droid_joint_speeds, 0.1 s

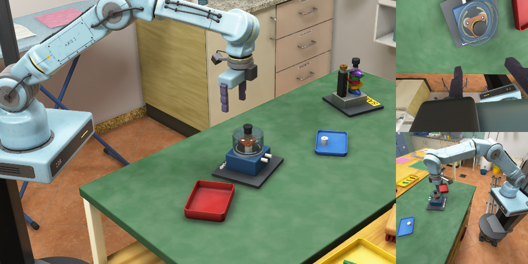R joints -9 50 -9 54 -20 91 -6, 716 51 193, 1 0 -100, -35 -94 0, 72. Torso joints 559. Base. Camera 1046 -1432 920, -26 84 -48, 96 27 -5

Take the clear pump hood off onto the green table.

[0.12, 0.25, 0.00, -0.42, -0.07, 0.24, -0.17, 0.36, -0.001, 0.000, 0.000, 0.00]
